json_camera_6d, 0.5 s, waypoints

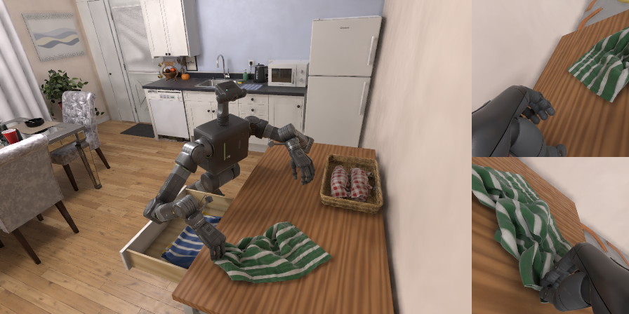R -61 367 982, 17 90 40, 79 12 -60, 0, tips 14 37 125, 21 49 125, 4 50 126, -13 47 122, -28 49 109. L 289 102 1161, 12 92 36, -38 -29 88, 47, tips 15 -16 124, 21 -78 125, 4 -78 125, -12 -78 122, -27 -81 109. Base. Camera 1674, -6 -88 -48
{"right": {"position": [-0.061, 0.367, 0.982], "rotation": [0.590, -0.420, 0.689, 0.789, 0.121, -0.602], "gripper": 0.000, "thumb": [0.014, 0.037, 0.125], "index": [0.021, 0.049, 0.125], "middle": [0.004, 0.050, 0.126], "ring": [-0.013, 0.047, 0.122], "little": [-0.028, 0.049, 0.109]}, "left": {"position": [0.289, 0.102, 1.161], "rotation": [-0.916, 0.244, -0.318, -0.383, -0.292, 0.877], "gripper": 0.047, "thumb": [0.015, -0.016, 0.124], "index": [0.021, -0.078, 0.125], "middle": [0.004, -0.078, 0.125], "ring": [-0.012, -0.078, 0.122], "little": [-0.027, -0.081, 0.109]}, "base": [0.000, 0.000, 0.000]}

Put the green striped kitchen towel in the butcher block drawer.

{"right": {"position": [-0.064, 0.355, 0.977], "rotation": [0.590, -0.420, 0.689, 0.789, 0.120, -0.602], "gripper": 0.039, "thumb": [0.015, 0.020, 0.124], "index": [0.021, 0.073, 0.125], "middle": [0.004, 0.074, 0.125], "ring": [-0.012, 0.074, 0.121], "little": [-0.028, 0.076, 0.109]}, "left": {"position": [0.289, 0.102, 1.161], "rotation": [-0.916, 0.245, -0.319, -0.383, -0.291, 0.877], "gripper": 0.047, "thumb": [0.015, -0.016, 0.125], "index": [0.021, -0.077, 0.125], "middle": [0.004, -0.078, 0.125], "ring": [-0.013, -0.077, 0.122], "little": [-0.027, -0.081, 0.109]}, "base": [0.000, 0.000, 0.000]}
